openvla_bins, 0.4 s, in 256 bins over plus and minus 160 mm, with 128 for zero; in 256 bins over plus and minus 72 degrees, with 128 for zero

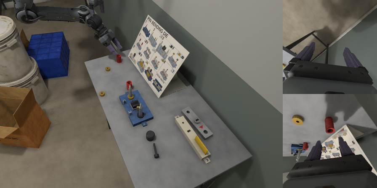R -151 -277 1182, 58 68 45, 36 -71 61, 56. L -317 -587 1376, 0 65 76, 49 -66 56, 94. Base. Camera 818, -1 -65 -76

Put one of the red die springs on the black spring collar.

127 131 139 129 128 127 151 128 128 128 128 128 128 255 128 128 128
